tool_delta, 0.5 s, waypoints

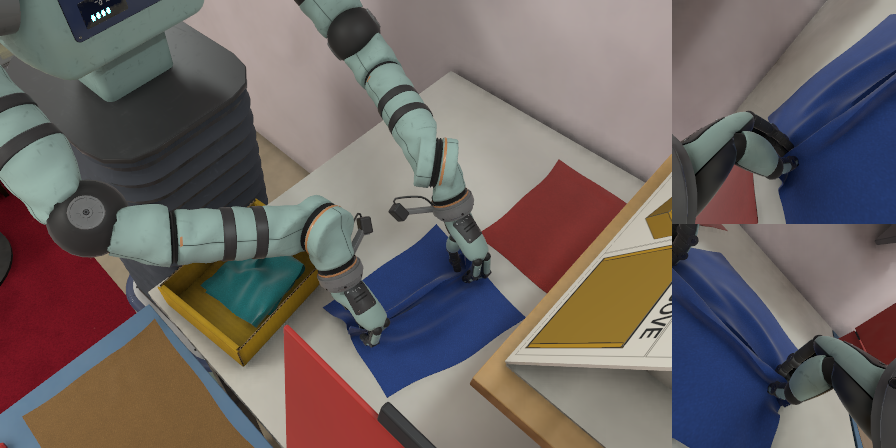R 42 767 342, 1 100 -2, 58 -3 -81, 0, tips 13 27 105, 18 39 104, 3 38 105. L 200 768 452, 1 100 -3, -68 3 74, 8, tips 13 -31 104, 17 -52 105, 3 -51 105. Base. Camera 780, -1 81 58, 100 1 0

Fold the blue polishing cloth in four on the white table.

R499500502500500500500t502515495i498492496m501495497 L500500501500500500492t501487496i500507497m500503498 B500500500
